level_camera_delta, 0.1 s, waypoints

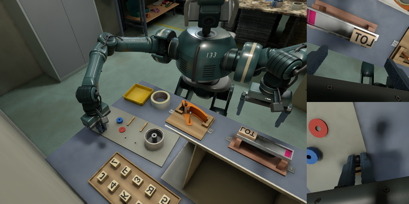R -273 638 497, 0 100 1, -57 1 -82, 11. L 319 503 413, 0 100 0, -87 0 49, 110. Base. Camera 1513, -5 70 71, 100 7 0

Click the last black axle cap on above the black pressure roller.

R501483500500501500489 B501500500
